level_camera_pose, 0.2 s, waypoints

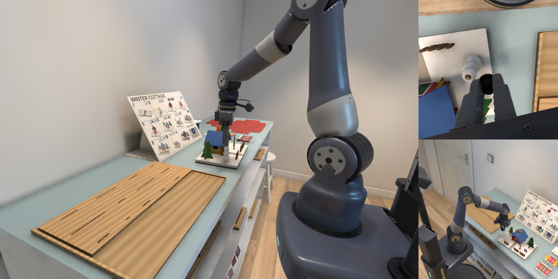R 71 238 757, -1 100 -1, -17 -1 -98, 14. Base. Camera 356, 1 30 95, 100 -3 0
R518560439499600499483499402014 B500500500

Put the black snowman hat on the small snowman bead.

R520561445500600500483500401000
